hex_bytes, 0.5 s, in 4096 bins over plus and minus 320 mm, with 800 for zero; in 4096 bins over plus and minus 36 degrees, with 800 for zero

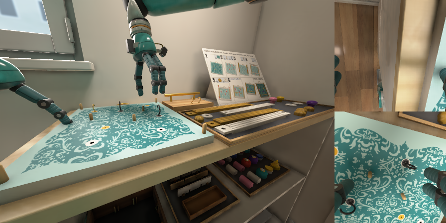R -56 37 343, 11 98 -13, 62 -17 -76, 92, tips 0 -57 146, 12 52 147, -12 51 147. L -315 110 223, 14 99 8, 90 -16 40, 126, tips 0 75 145, 12 -74 147, -12 -74 147. Base. Head -23 17. Camera 927, 0 29 96, 100 0 0

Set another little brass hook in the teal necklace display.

99B80A8068C48445FD89580085180180079180080079080080080080080080080011B800800800800800800800800800800800800800800
